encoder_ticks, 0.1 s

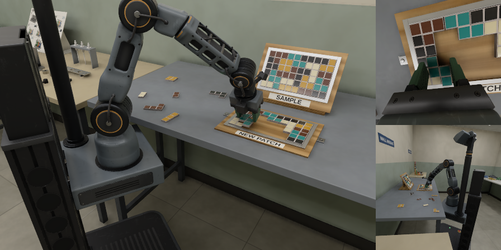R joints 22 14 114 32 41 104, 497 -108 42, 37 23 -90, 51 -86 -1, 48. Torso joints 381. Base. Camera -66 -810 500, 37 79 -50, 90 -43 -1
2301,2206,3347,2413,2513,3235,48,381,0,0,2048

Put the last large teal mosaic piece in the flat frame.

2303,2205,3351,2414,2509,3237,38,381,0,0,2048
